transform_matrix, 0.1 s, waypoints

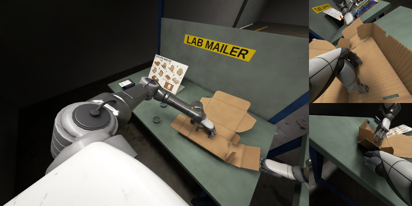R 623 -304 851, 0 -3 -100, 1 100 -3, 37, tips 30 105 101, 29 153 108, 5 163 112, -19 157 105. L 627 48 868, 1 0 -100, -26 97 0, 72, tips 11 -6 134, 25 -93 135, 5 -95 135, -12 -97 131. Base. Camera 112 54 1566, 51 48 -72, 69 -73 0
right matrix: -1.000 0.007 0.003 0.623 0.007 1.000 -0.028 -0.304 -0.004 -0.028 -1.000 0.851; gripper: 0.037; thumb: 0.030 0.105 0.101; index: 0.029 0.153 0.108; middle: 0.005 0.163 0.112; ring: -0.019 0.157 0.105
left matrix: -0.967 -0.255 0.011 0.627 -0.255 0.967 -0.001 0.048 -0.010 -0.003 -1.000 0.868; gripper: 0.072; thumb: 0.011 -0.006 0.134; index: 0.025 -0.093 0.135; middle: 0.005 -0.095 0.135; ring: -0.012 -0.097 0.131
base: 0.000 0.000 0.000

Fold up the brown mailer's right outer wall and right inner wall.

right matrix: -0.997 0.073 -0.006 0.622 0.073 0.995 -0.073 -0.277 0.000 -0.074 -0.997 0.879; gripper: 0.038; thumb: 0.031 0.105 0.101; index: 0.029 0.154 0.105; middle: 0.005 0.166 0.109; ring: -0.019 0.156 0.106
left matrix: -0.968 -0.250 -0.001 0.622 -0.250 0.968 0.003 0.050 0.000 0.003 -1.000 0.852; gripper: 0.071; thumb: 0.012 -0.009 0.134; index: 0.025 -0.095 0.135; middle: 0.007 -0.096 0.135
base: 0.000 -0.001 0.000
